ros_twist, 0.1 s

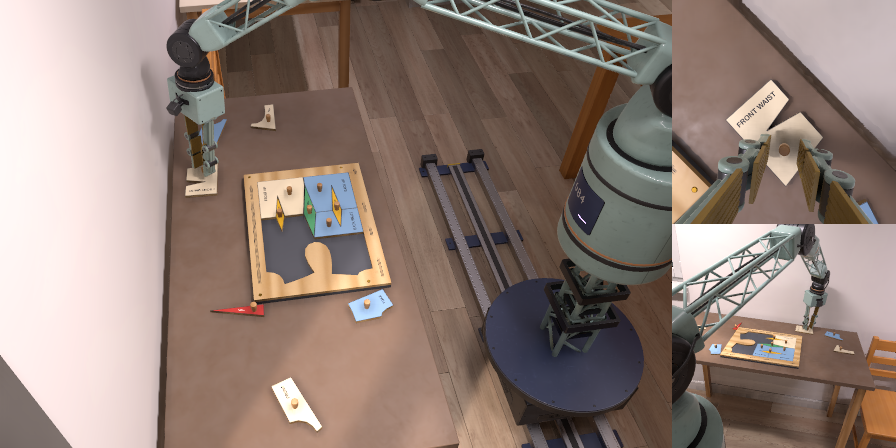R 1041 -319 47, 8 6 -100, 61 -79 0, 36. Camera 879 925 1123, -10 -67 -74, -99 15 0

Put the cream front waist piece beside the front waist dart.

twist: {linear: {x: -0.001, y: 0.001, z: -0.035}, angular: {x: 0.00, y: 0.00, z: 0.00}}
gripper: {position: 0.036}
